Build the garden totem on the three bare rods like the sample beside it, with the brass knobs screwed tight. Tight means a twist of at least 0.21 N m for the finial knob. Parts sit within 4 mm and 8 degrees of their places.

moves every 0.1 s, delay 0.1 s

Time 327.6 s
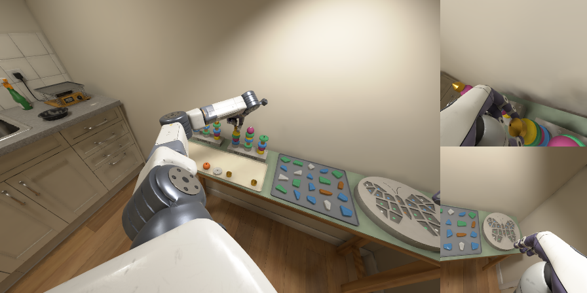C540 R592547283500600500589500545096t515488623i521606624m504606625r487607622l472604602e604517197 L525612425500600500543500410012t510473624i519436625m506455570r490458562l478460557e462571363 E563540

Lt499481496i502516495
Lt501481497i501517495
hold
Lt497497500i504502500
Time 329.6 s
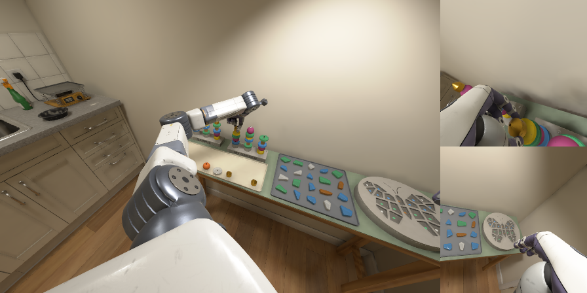C540 R592547283500600500589500545096t515488623i521606624m504606625r487607622l472604602e604517197 L525613424500600500543500410012t509473624i521437625m506455570r490458562l478460557e462571362 E563540

Lt500481497i501516495
Lt502481497i499516495
Li497516495
Lt496499500i504500500
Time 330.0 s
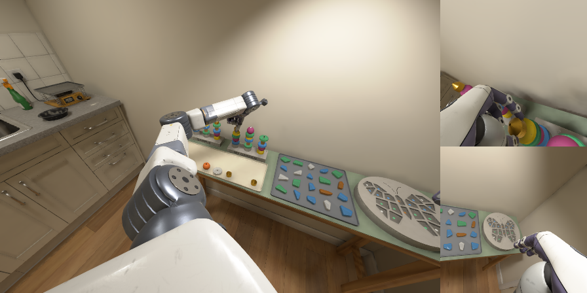C540 R592547283500600500589500545096t515488623i521606624m504606625r487607622l472604602e603517198 L526612424500600500543500410005t502468624i528440625m506455570r490458562l478460557e462571363 E563540

Lt495501500i505498500
Lt497503500i503496500
Lt503506500i497493500
Lt511508500i489492500
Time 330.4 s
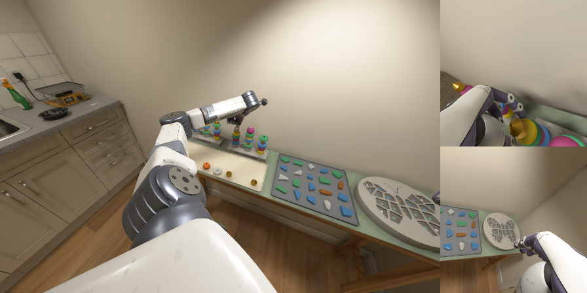C540 R592547283500600500589500545096t515488623i521606624m504606625r487607622l472604602e604517198 L525612425500600500543500410008t498470624i532438625m506455570r490458562l478460557e463571363 E563540

Lt515507500i485493500
Lt513503500i488498500
Lt508496499i494505499
Lt503488498i499513498
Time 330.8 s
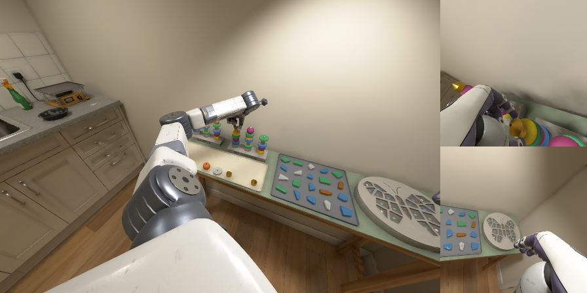C540 R592547283500600500589500545096t515488623i521606624m504606625r487607622l472604602e604517198 L525612425500600500543500410018t514476624i516431625m506455570r490458562l478460557e462571363 E563540

Lt502483496i501517496
Lt498484496i502515496
Li503515496
Lt497484496i504515495
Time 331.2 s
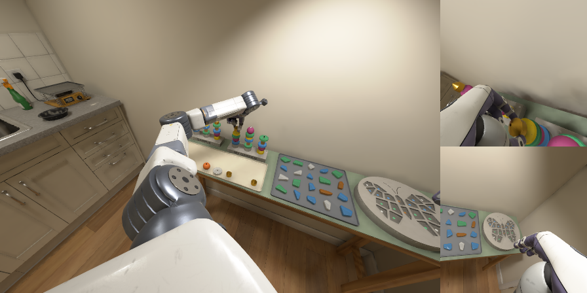C540 R592547283500600500589500545096t515488623i521606624m504606625r487607622l472604602e604517198 L525612425500600500543500410013t514474624i515435625m506455570r490458562l478460557e462571363 E563540

Lt497483496i504515495
Lt498482496i504516495
Lt499481497i504516496
Lt501481497i503516495
